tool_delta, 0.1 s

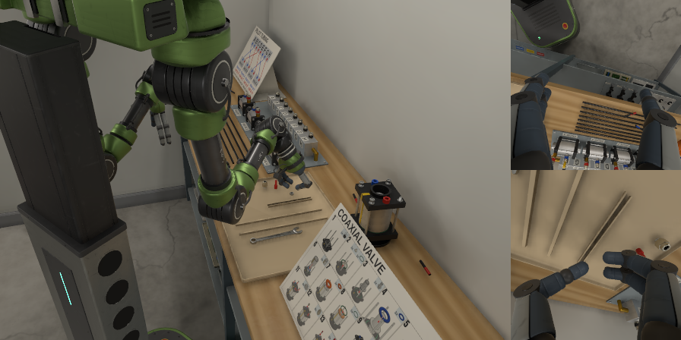R 134 851 1183, 11 98 19, -81 -2 59, 18, tips 0 -18 129, 12 17 131, -12 17 130. L -340 740 1368, 0 100 0, -46 0 89, 126, tips 0 75 145, 12 -74 147, -12 -74 147. Base. Camera 1780, 0 55 83, 100 -1 0

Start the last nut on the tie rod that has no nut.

R485515512498517462501t500501500i500500500m500499500 L500500500
